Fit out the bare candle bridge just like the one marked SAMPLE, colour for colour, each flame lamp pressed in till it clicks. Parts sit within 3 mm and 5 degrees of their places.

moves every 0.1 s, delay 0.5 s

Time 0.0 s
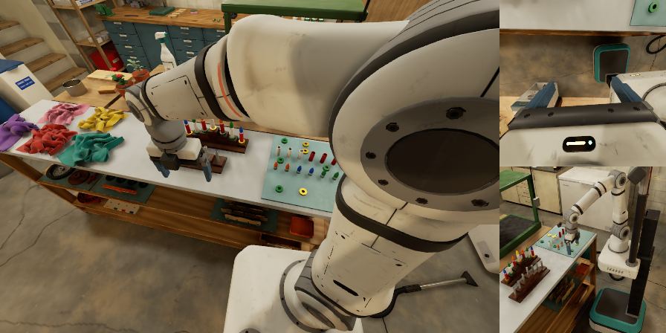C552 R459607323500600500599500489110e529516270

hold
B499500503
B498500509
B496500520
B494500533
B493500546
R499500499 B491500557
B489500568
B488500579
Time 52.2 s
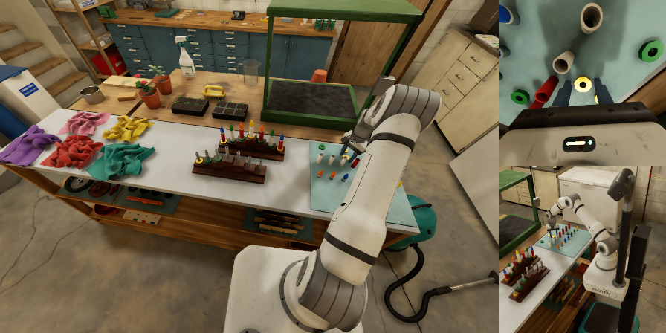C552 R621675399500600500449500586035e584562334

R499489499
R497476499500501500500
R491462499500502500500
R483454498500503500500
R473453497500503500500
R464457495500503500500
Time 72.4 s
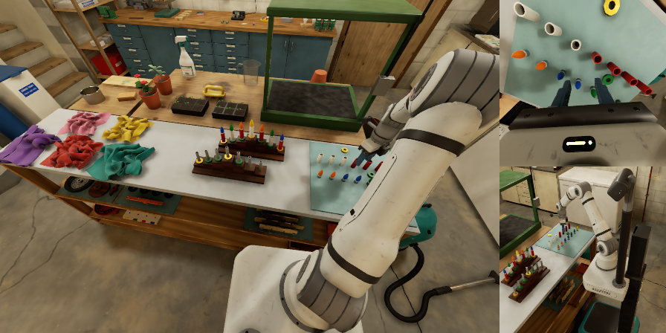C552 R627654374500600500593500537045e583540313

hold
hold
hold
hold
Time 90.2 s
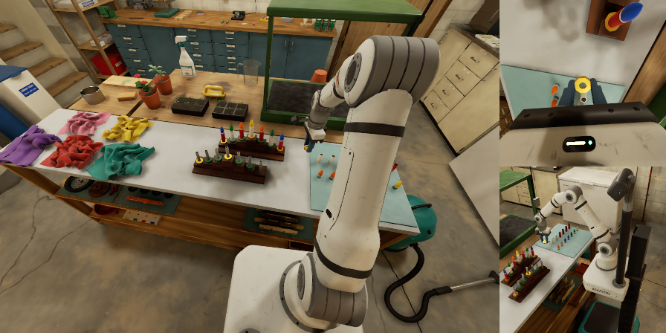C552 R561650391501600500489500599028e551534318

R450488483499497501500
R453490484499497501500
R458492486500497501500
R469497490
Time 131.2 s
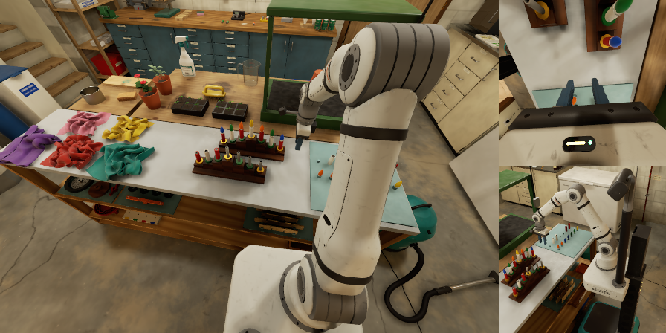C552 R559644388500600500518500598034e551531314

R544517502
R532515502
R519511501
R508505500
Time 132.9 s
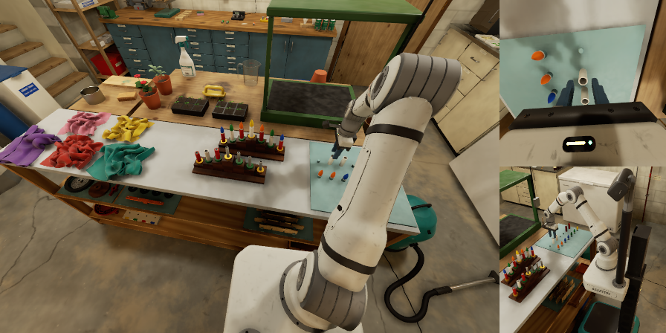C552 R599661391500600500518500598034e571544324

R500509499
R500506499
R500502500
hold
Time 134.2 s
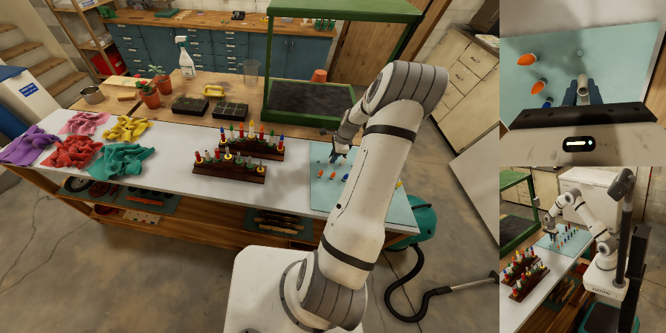C552 R599669391500600500518500598019e572547328

R498481500
R485474499
R471472497
R459474496
R452478496
R449481496
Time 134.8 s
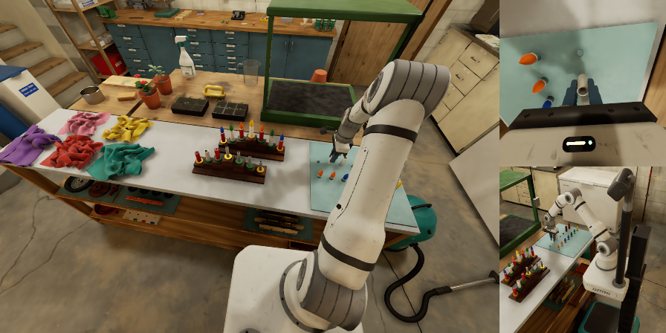C552 R599665391500600500518500598019e571546326

R448482496
R448482496
R448483496
R448483496
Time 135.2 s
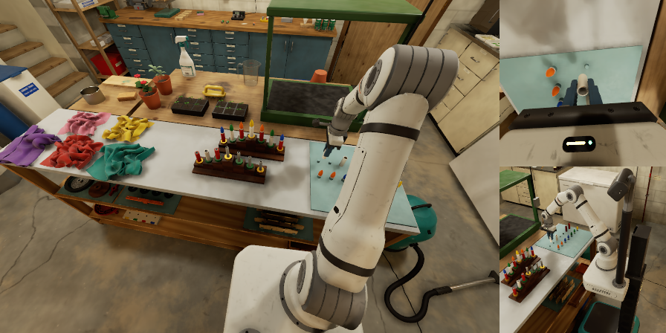C552 R583655389501600500518500598019e562537320

R448483495
R448482496
R448482496
R448483496
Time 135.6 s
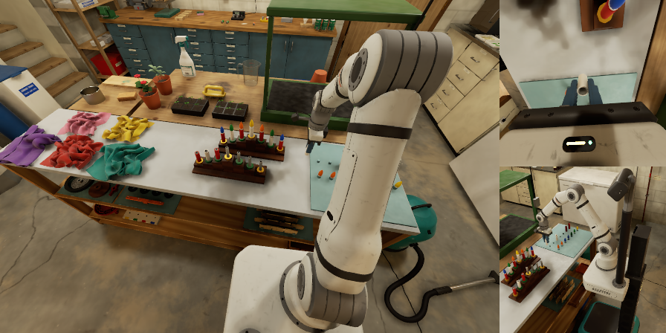C552 R561647388501600500518500598019e550532315

R448483496
R448483496
R449482497
R449482496
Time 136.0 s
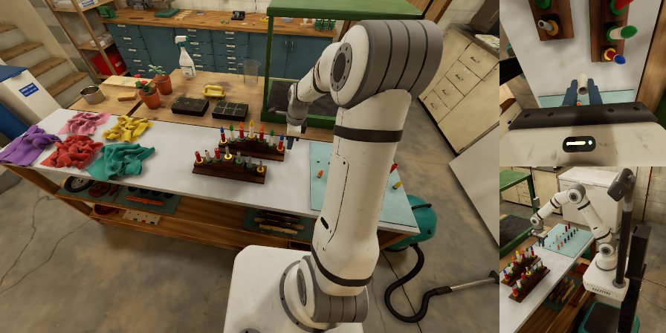C552 R538640386501600500519500598019e541528309

R448482496
R448482496
R449483496
R452484496
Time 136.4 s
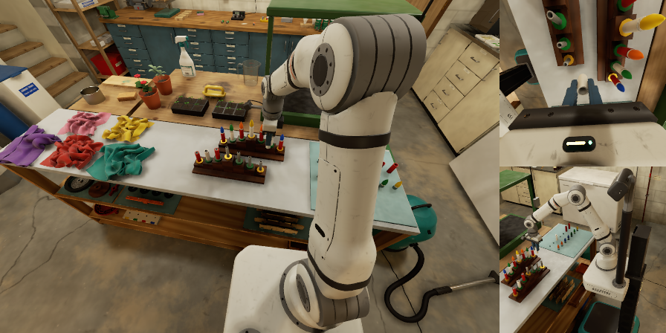C552 R516632384501600500519500598019e533527306

R457486497
R468492498
R480498498
R491500499
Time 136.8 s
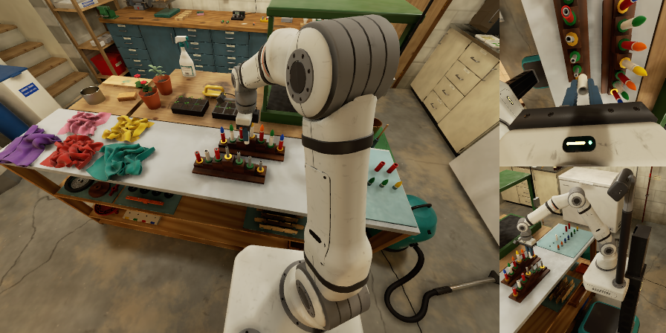C552 R494625383501600500519500598019e525527304

hold
R500500500
hold
hold
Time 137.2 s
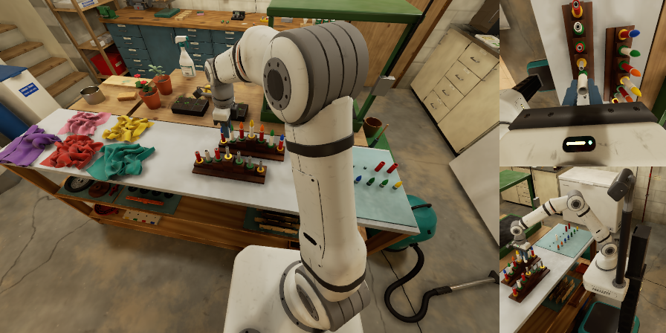C552 R480621381500600500519500598019e520529304

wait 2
R500510500
R500520499
R500524499
R500521500
R501519500
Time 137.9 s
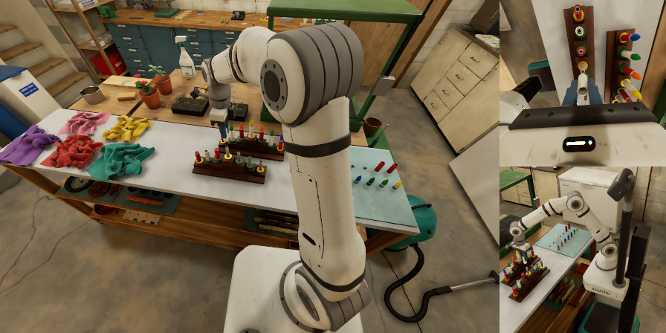C552 R479621381500600500519500598019e519529305

R501519500
R500525500
R500530500
R500526500
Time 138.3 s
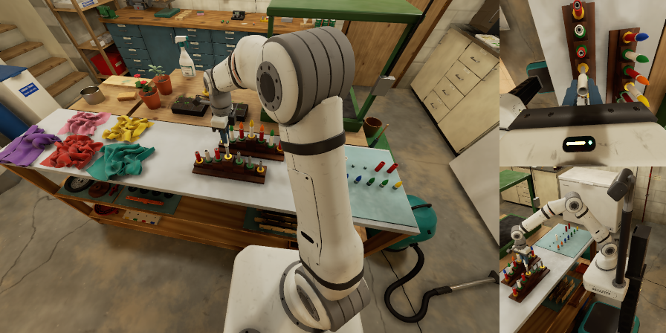C552 R479630381500600500519500598019e518531307

R500516500
R501507499
hold
hold
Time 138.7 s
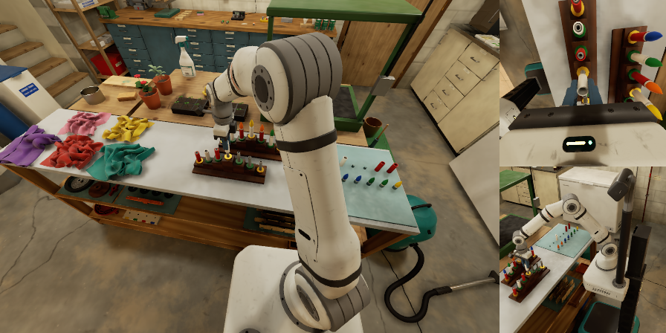C552 R479641381500600500519500598019e516533311

hold
hold
R500500500500500500515
hold
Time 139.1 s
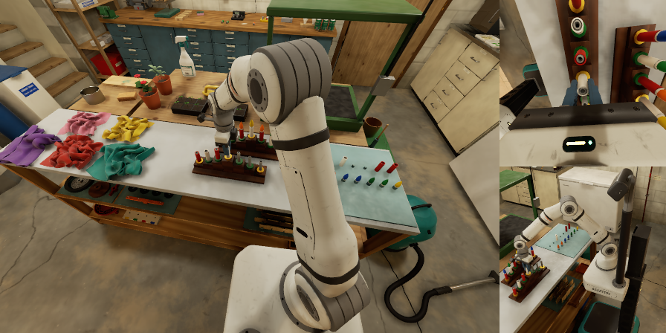C552 R479645381500600500519500598019e515535312

hold
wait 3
R500489500
R502478500
R514472499
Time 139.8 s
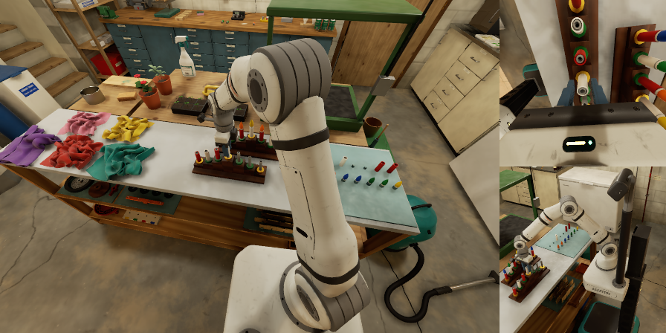C552 R479645381500600500519500598034e515535313

R528474499
R542484500
R551495500
R555502500
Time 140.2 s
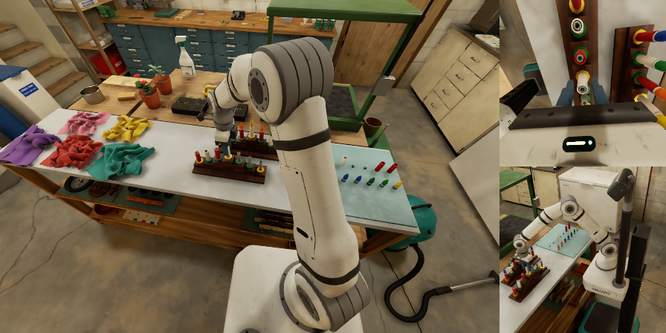C552 R479641381500600500519500598034e516533311

R555503500
R555504500
R555505500
R556506499
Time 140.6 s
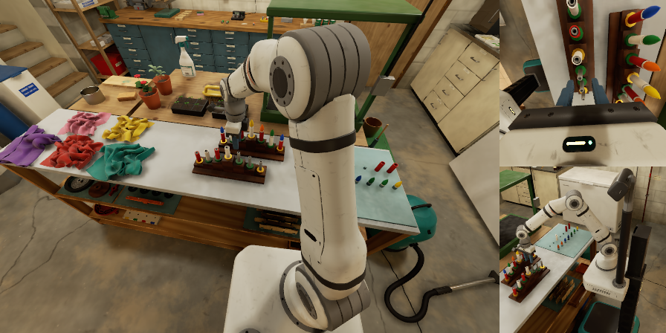C552 R496634381500600500519500598034e525528306

R556506499
R555506500
R555507500
R555508500
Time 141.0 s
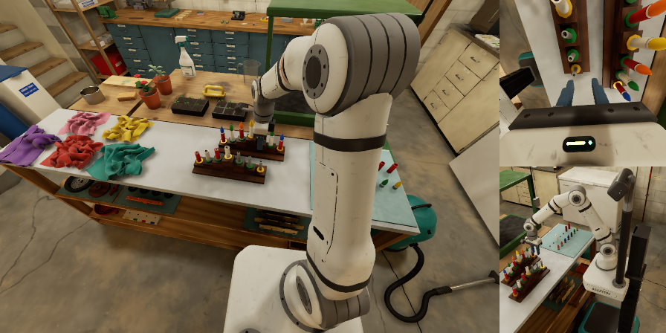C552 R519636381499600500519500598034e534526305

R555507500
R555507500
R555508500
R555508500
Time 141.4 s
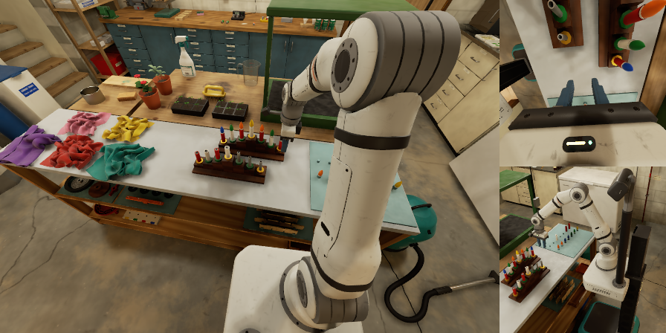C552 R543638381499600500518500598034e543526305

R555508500
R555508500
R554509499
R554509500
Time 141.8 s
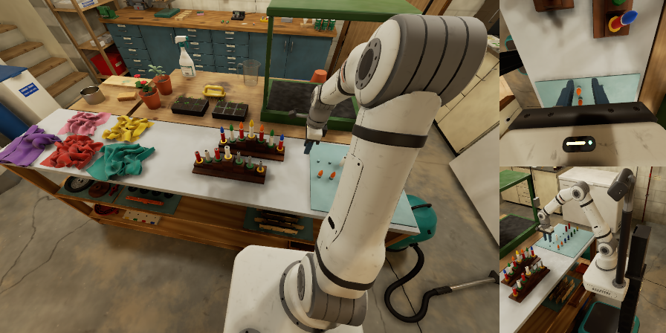C552 R567642381499600500518500598034e553528308

R555509500
R555510500
R554510499
R554510499
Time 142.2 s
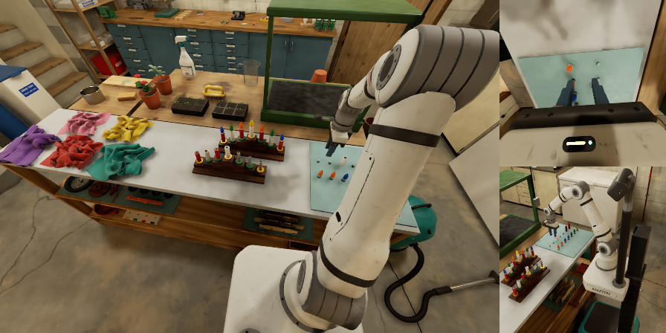C552 R590645381499600500518500598034e563531311

R555510500
R555511500
R554512500
R550512500
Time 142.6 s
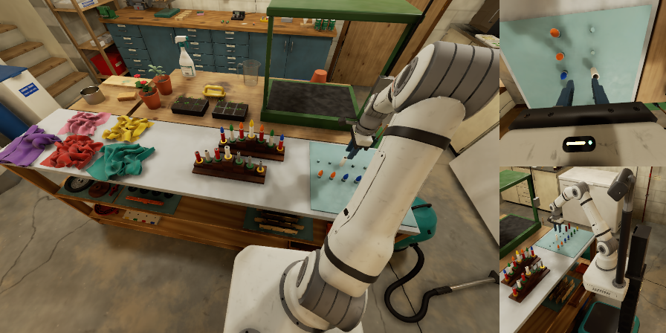C552 R614650381499600499518501598034e575538315

R545512500
R533510500
R520508500
R508504500
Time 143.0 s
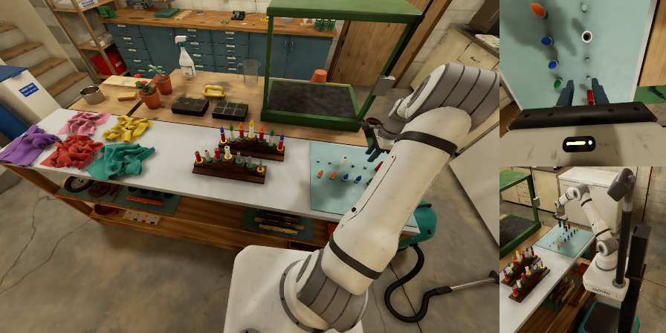C552 R637654381499600499518501598034e589547318

hold
hold
R500500500
hold
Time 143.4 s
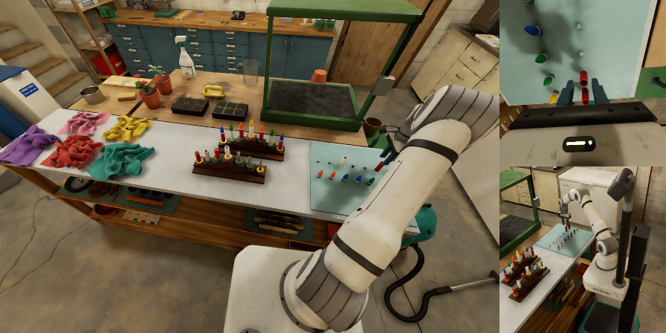C552 R652659381500600499518501598034e597556320

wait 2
R500504499
R499509499
R499512500
R500512500
R500512500
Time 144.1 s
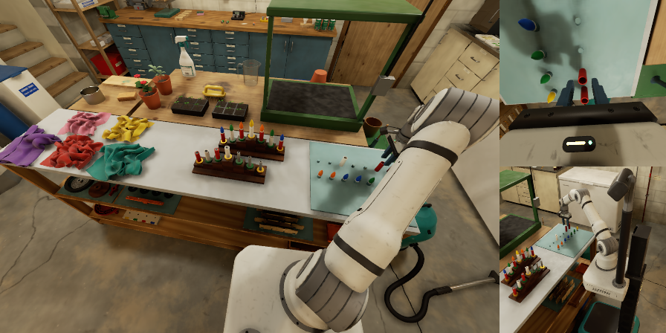C552 R652659381500600500519500598034e598556320

R500512500
R500511500
R500510500
R500506499
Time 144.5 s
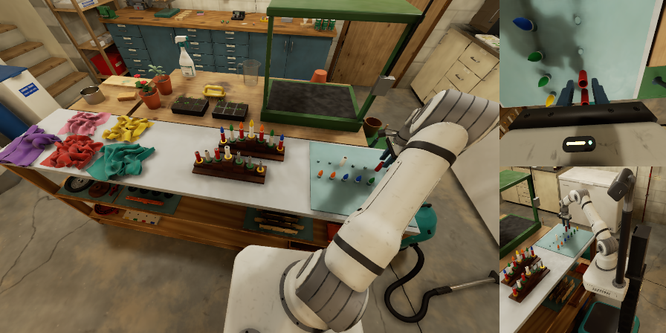C552 R652664381500600500519500598034e598558321

hold
hold
R500499500500500500466
hold
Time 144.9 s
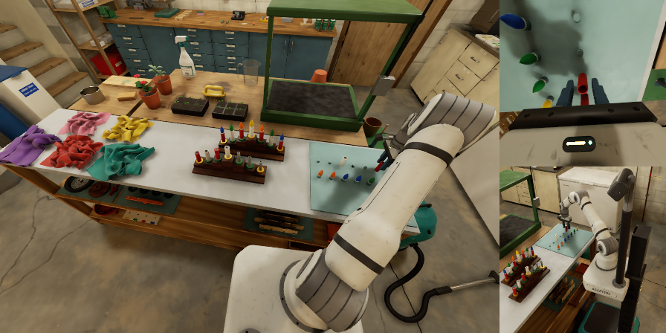C552 R652669381500600500519500598034e599561322

hold
R500500500
hold
hold
hold
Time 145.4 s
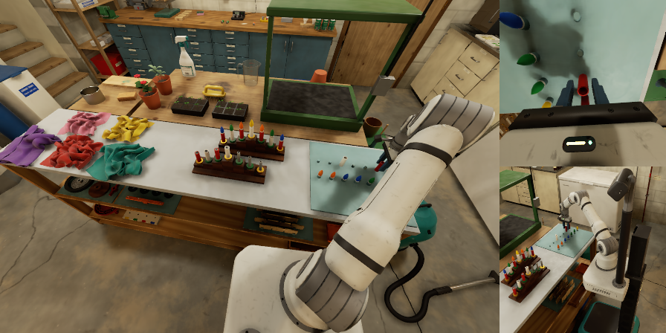C552 R652669381500600500519500598034e600561322

hold
R500491500
R497481500
R484475500
R468476499
R455478500
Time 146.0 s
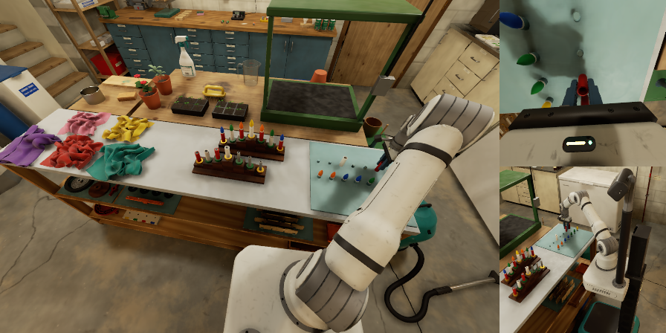C552 R652669381500600500518500598019e600561322

R449482499
R446485499
R446487500
R445487500
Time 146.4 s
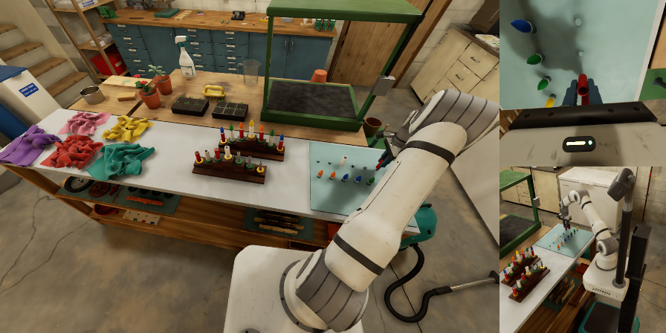C552 R648662381500600500519500598019e594553320

R446487499
R446487499
R446488499
R445488500
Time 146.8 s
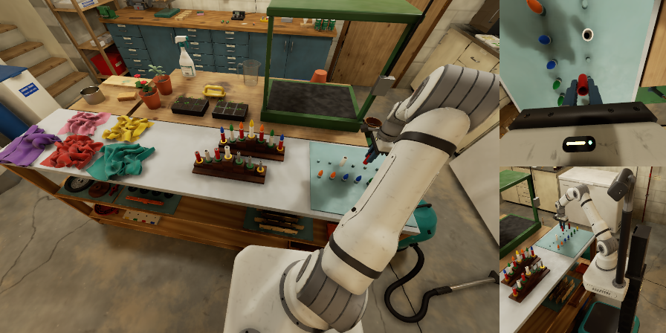C552 R626654380501600500519500598019e581542317

R445488500
R446488499
R446488499
R446488499
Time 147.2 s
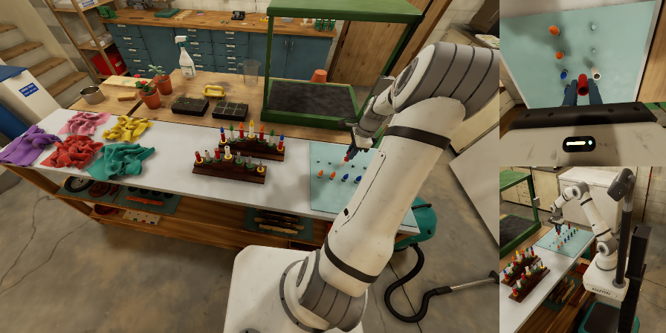C552 R603649380501600500519500598019e568534313

R445488500
R446488500
R446488500
R446488499
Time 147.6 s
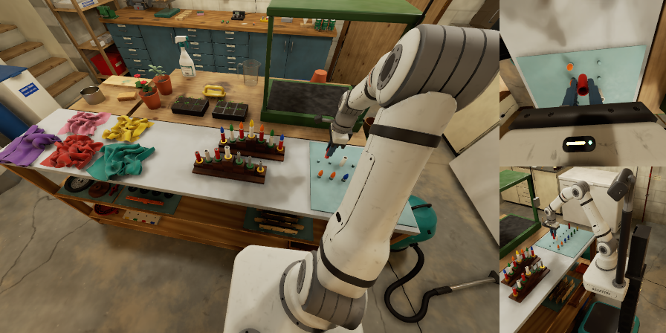C552 R580644380501600500519500598019e557528308

R445488499
R446488500
R446488500
R446487500
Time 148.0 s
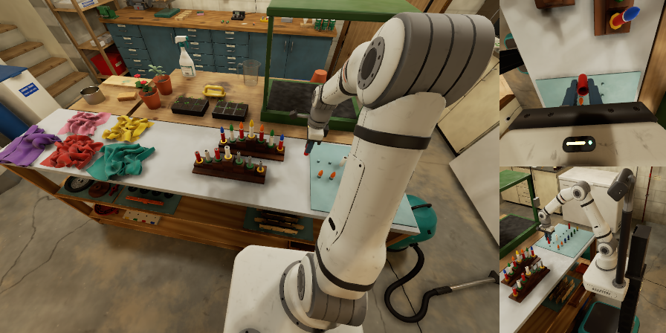C552 R556639380501600500519500598019e547525304

R446487500
R446488500
R446489500
R449490500
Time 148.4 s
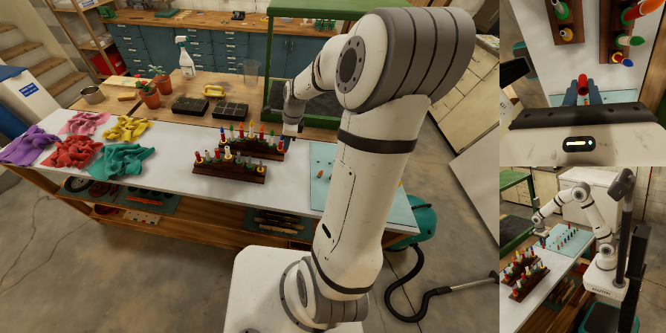C552 R533634380501600500519500598019e538524302

R454491499
R466496499
R479500500
R491501500
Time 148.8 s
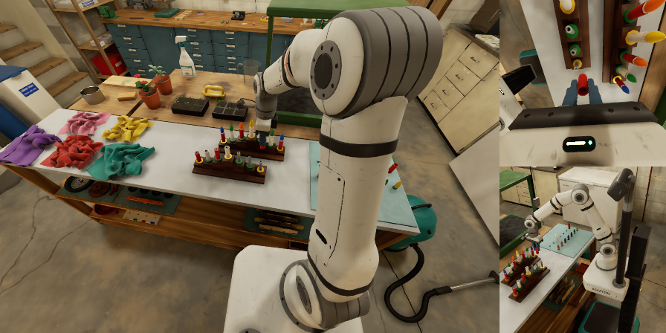C552 R509628380501600500519500598019e530525301

R497501500
R500500500
hold
hold
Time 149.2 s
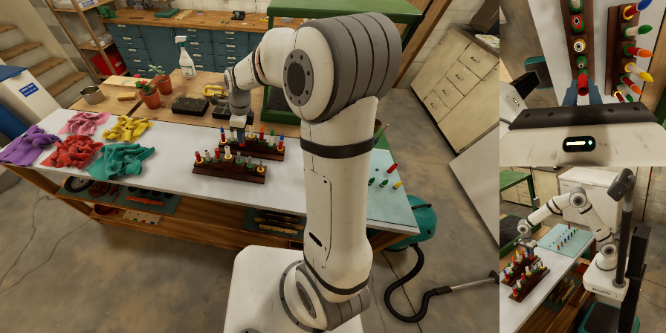C552 R492626379500600500518500598019e525526302

hold
hold
R500510499
R501520499
R501524500
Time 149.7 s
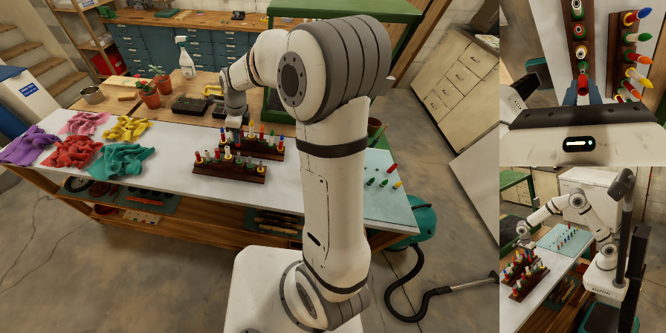C552 R491626379500600500519500598019e524526303

R500521501
R500519500
R500519499
R500525499
R500530500
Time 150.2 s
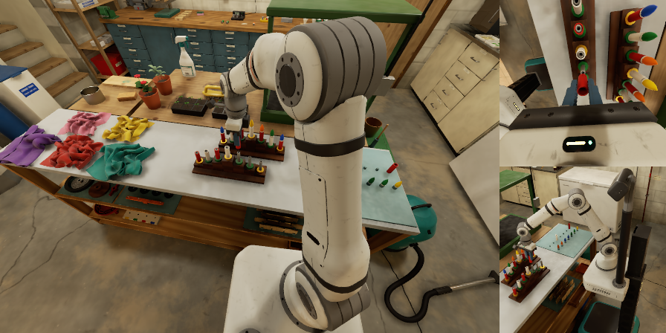C552 R491631379500600500519500598019e523528305

R500526500
R500516500
R501507500
hold
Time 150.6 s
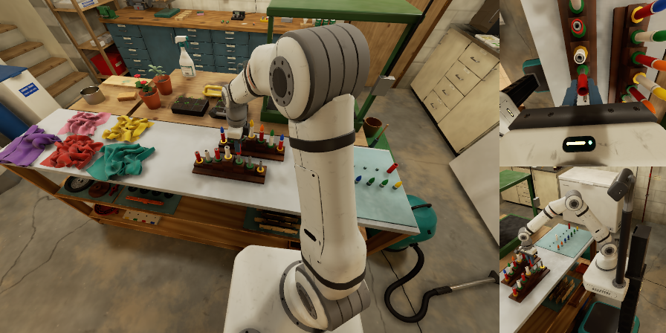C552 R491640379500600500519500598019e521531309

hold
hold
R501499500500500500515
hold
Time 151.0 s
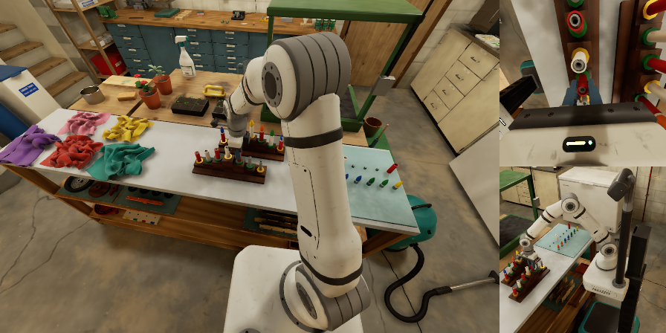C552 R491650379500600500518500598019e520533313

hold
R500500500
hold
hold
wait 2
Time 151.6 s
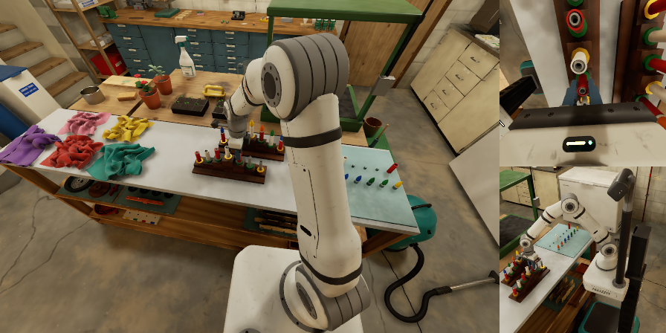C552 R491650379500600500518500598027e520533312

R500489500
R502479500
R512472500
R525472502
R539482503
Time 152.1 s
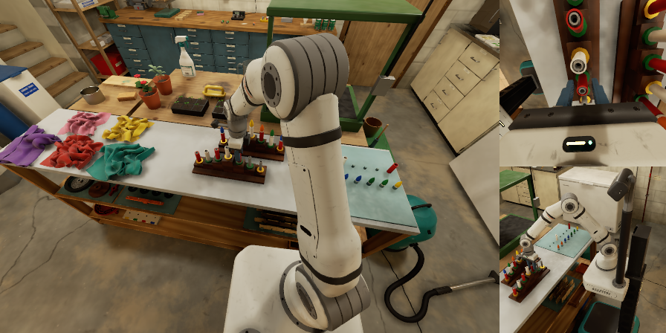C552 R491650379500600500518500598034e520533313

R549495503
R554503504
R555505504
R554505504
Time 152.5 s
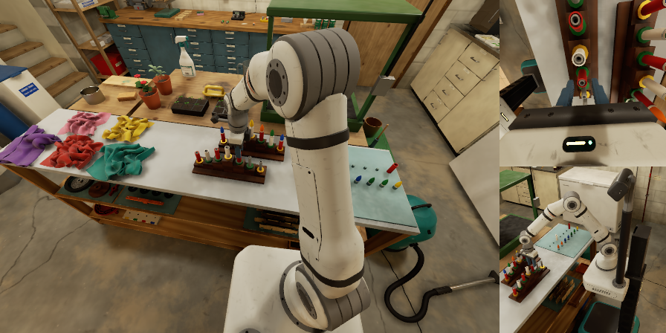C552 R494641379500600500518500598034e524529308

R553506504
R553507504
R554508503
R554508503
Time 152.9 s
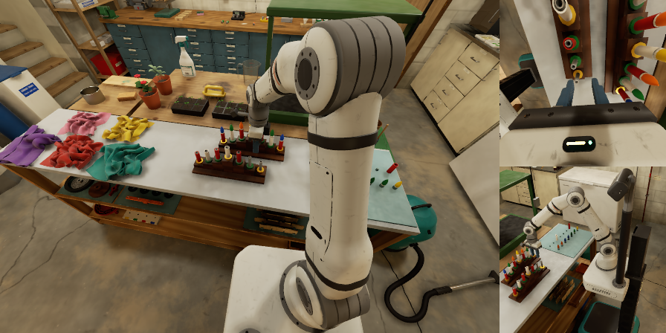C552 R515639381499600500519500598034e533527307

R553508504
R553509504
R553510504
R553510504
